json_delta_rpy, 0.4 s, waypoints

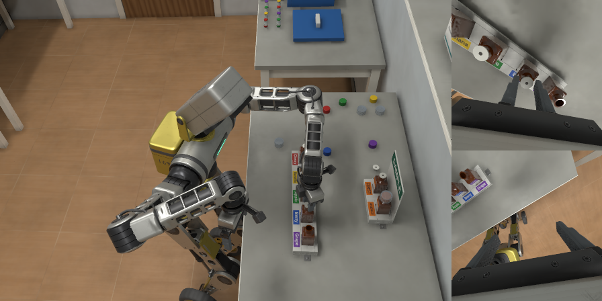R 281 -290 326, 0 0 -100, 0 -100 0, 110. L 427 -7 120, 0 0 -100, 65 -76 0, 30. Base. Camera 588 -893 1469, -30 58 -76, 92 37 -8

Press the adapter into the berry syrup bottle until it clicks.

{"left": {"position": {"x": -0.1, "y": 0.1, "z": 7.9}, "rotation": {"roll": -0.3, "pitch": 0.2, "yaw": -0.4}, "grip": 0.12}, "base": {"forward": 0.0, "left": 0.1, "turn_left": 0.0}}
